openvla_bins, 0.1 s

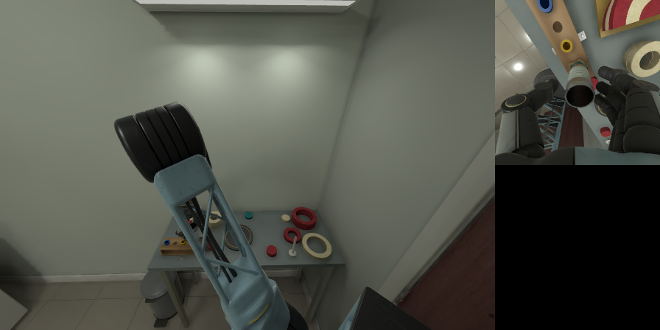R -283 333 851, 1 88 48, 46 -42 78, 69, tips 0 -47 176, 30 45 178, 0 46 178, -30 44 178. Camera 1721, 0 -88 -48

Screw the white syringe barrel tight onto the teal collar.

128 127 128 127 97 113 116 128 128 128 128 128 128 128 128 128 128 128 128
